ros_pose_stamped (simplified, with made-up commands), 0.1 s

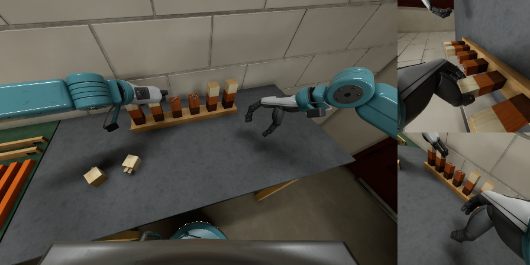R 460 -201 113, -16 26 -95, 85 53 0, 59, tips 15 10 124, 21 84 125, 4 84 125. L 568 170 140, 72 20 -67, -26 96 1, 39, tips 14 -19 124, 21 -72 125, 4 -73 125. Base. Camera 165 0 459, 61 0 -79, 0 -100 0
right_pose: {position: {x: 0.4600, y: -0.2009, z: 0.1126}, orientation: {x: -0.481, y: -0.863, z: -0.075, w: 0.134}}
right_gripper: {position: 0.0590}
right_thumb: {thumb_x: 0.0146, thumb_y: 0.0096, thumb_z: 0.1242}
right_index: {index_x: 0.0212, index_y: 0.0836, index_z: 0.1255}
right_middle: {middle_x: 0.0039, middle_y: 0.0836, middle_z: 0.1254}
left_pose: {position: {x: 0.5677, y: 0.1696, z: 0.1404}, orientation: {x: -0.119, y: 0.905, z: 0.058, w: 0.404}}
left_gripper: {position: 0.0385}
left_thumb: {thumb_x: 0.0143, thumb_y: -0.0191, thumb_z: 0.1242}
left_index: {index_x: 0.0208, index_y: -0.0725, index_z: 0.1254}
left_middle: {middle_x: 0.0036, middle_y: -0.0727, middle_z: 0.1250}
base: {forward: 0.0000, left: 0.0000, turn_left: 0.000}

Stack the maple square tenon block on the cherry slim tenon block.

right_pose: {position: {x: 0.4857, y: -0.1624, z: 0.1061}, orientation: {x: -0.544, y: -0.795, z: -0.152, w: 0.220}}
right_thumb: {thumb_x: 0.0147, thumb_y: 0.0094, thumb_z: 0.1242}
right_index: {index_x: 0.0212, index_y: 0.0838, index_z: 0.1255}
right_middle: {middle_x: 0.0039, middle_y: 0.0838, middle_z: 0.1255}
left_pose: {position: {x: 0.5607, y: 0.1676, z: 0.1494}, orientation: {x: -0.119, y: 0.905, z: 0.058, w: 0.404}}
left_gripper: {position: 0.0461}
left_thumb: {thumb_x: 0.0143, thumb_y: -0.0141, thumb_z: 0.1242}
left_index: {index_x: 0.0207, index_y: -0.0785, index_z: 0.1254}
left_middle: {middle_x: 0.0036, middle_y: -0.0787, middle_z: 0.1250}
base: {forward: 0.0000, left: 0.0001, turn_left: 0.000}
